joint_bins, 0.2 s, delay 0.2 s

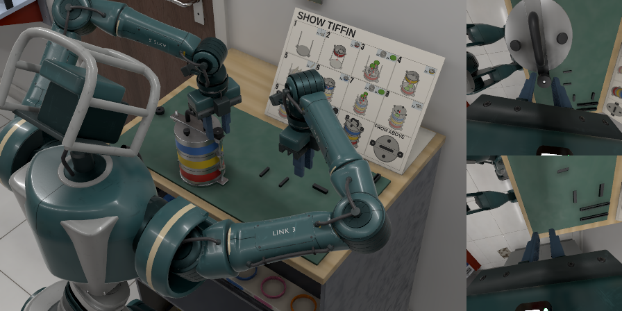R joints 119 56 -95 112 -67 102 -33, 390 -240 198, 0 0 -100, 100 -1 0, 20. L joints 135 11 -116 97 -46 73 138, 392 0 177, 1 0 -100, 93 -36 1, 32. Torso joints 360. Base. Camera -457 -809 1177, 55 49 -68, 63 -77 -6

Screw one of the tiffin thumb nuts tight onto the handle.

128 128 128 128 128 128 128 47 119 133 138 128 118 135 83 32 128 128 128 128
